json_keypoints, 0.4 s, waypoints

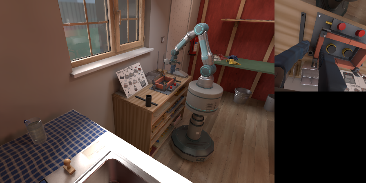R 354 271 150, -1 3 -100, -76 65 3, 33. Base. Camera -1339 846 822, 87 -7 -48, -8 -100 1
{"arm": {"points": [355.5, 266.9, 270.1, 374.1, 253.2, 149.4, 333.8, 288.1, 151.0]}, "base": [0.0, 0.0, 0.000]}

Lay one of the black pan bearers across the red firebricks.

{"arm": {"points": [396.0, 167.7, 272.3, 400.5, 165.9, 149.4, 359.7, 199.0, 159.1]}, "base": [-0.1, 0.1, 0.000]}
